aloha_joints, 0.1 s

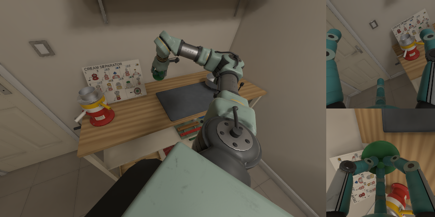R joints 94 80 -79 106 -148 106 57, 491 -557 285, 44 -33 -84, -28 83 -47, 10, tips 0 -13 146, 12 7 146, -11 6 146. L joints 65 59 -15 143 -133 79 -68, 440 184 518, 80 -60 -9, -60 -80 3, 142, tips 0 82 147, 71 -41 147, -71 -41 147. Torso joints 380. Base. Head -52 45. Camera 73 -66 617, 43 -55 -71, -79 -62 0
[1.127, 1.037, -0.257, 2.500, -2.318, 1.372, -1.192, 1.00, 0.000, 0.082, 0.147, 0.071, -0.041, 0.147, -0.071, -0.041, 0.147, 1.633, 1.401, -1.377, 1.855, -2.591, 1.855, 0.990, 0.07, 0.000, -0.013, 0.146, 0.012, 0.007, 0.146, -0.011, 0.006, 0.146, 0.380, 0.000, 0.000, 0.000, -0.906, 0.787]

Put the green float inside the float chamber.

[1.127, 1.039, -0.255, 2.502, -2.317, 1.373, -1.191, 1.00, 0.000, 0.082, 0.147, 0.071, -0.041, 0.147, -0.071, -0.041, 0.147, 1.634, 1.402, -1.377, 1.858, -2.593, 1.858, 0.990, 0.00, 0.000, -0.003, 0.141, -0.001, -0.001, 0.138, 0.003, -0.001, 0.138, 0.380, 0.017, -0.007, 0.112, -0.905, 0.787]
